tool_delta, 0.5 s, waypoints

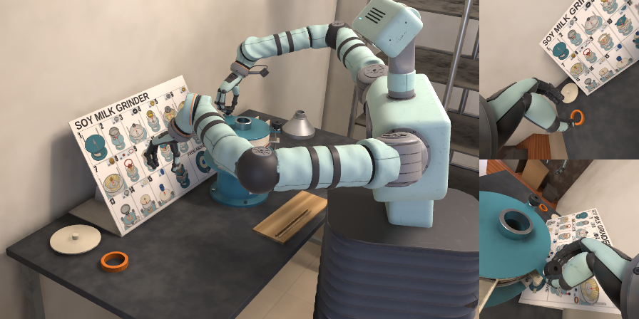R -5 712 1734, 1 100 1, -80 1 -61, 24, tips 12 19 104, 21 56 105, 5 56 105. L -159 690 1274, 0 100 -1, 92 -1 -38, 39, tips 13 -13 104, 20 -65 106, 5 -65 105. Base. Camera 978, 2 46 89, 100 -5 0

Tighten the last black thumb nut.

R500500500499501610485t503516496i498491498m499493497 L499500500500500501500t500500500i500499500m500500500 B500500500
